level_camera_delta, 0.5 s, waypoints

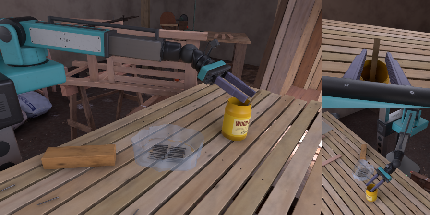R 290 286 699, 67 36 -65, -70 1 -72, 50. Camera 450, 1 43 90, 100 -2 0

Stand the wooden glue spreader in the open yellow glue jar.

R453457547
